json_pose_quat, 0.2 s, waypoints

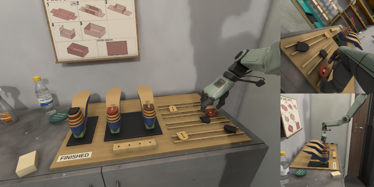R 487 -283 43, 17 -9 -98, 20 98 -6, 37, tips 20 17 138, 20 95 139, 8 53 90, -14 48 79. Base. Camera 144 282 423, 80 -41 -43, -47 -88 -5
{"arm": {"position": [0.487, -0.283, 0.043], "rotation": [0.090, 0.096, 0.990, -0.039], "gripper": 0.037, "thumb": [0.020, 0.017, 0.138], "index": [0.020, 0.095, 0.139], "middle": [0.008, 0.053, 0.090], "ring": [-0.014, 0.048, 0.079]}, "base": [0.000, 0.000, 0.000]}

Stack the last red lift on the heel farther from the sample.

{"arm": {"position": [0.486, -0.283, 0.022], "rotation": [0.089, 0.097, 0.991, -0.039], "gripper": 0.030, "thumb": [0.022, 0.022, 0.129], "index": [0.022, 0.090, 0.131]}, "base": [0.001, 0.000, -0.001]}
